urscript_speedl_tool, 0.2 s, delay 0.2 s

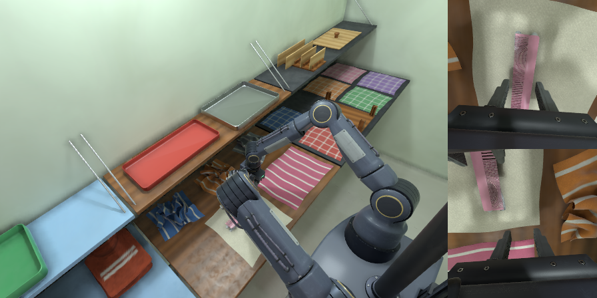R 38 946 748, -6 100 6, -72 -8 69, 40. L -16 970 621, 0 100 1, 72 1 -69, 47. Base. Camera 1013, -7 69 73, 100 10 0

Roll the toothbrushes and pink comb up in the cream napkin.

speedl(in_tool([0.030, 0.019, 0.006, 0.08, -0.02, -0.01]), a=5) # right
rq_move(169) # right
speedl(in_tool([-0.047, -0.043, -0.012, 0.00, 0.00, 0.00]), a=5) # left
rq_move(155) # left
set_base([0.000, 0.000, 0.00])
